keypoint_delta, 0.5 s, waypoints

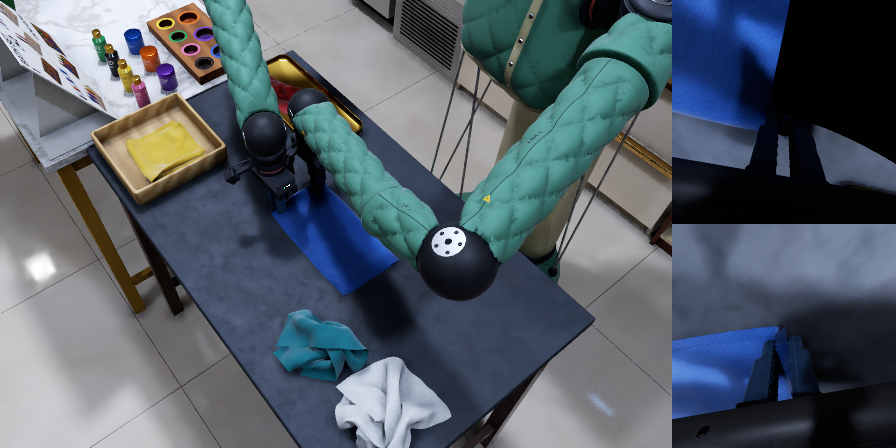R -125 1091 835, 6 99 -8, -61 10 79, 12. L -39 1091 902, 6 99 -8, -61 11 79, 12. Base. Camera 1104, 0 81 58, 100 0 0

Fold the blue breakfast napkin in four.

R502501496497499505506498493 L502500497506498492497499504 B500500500
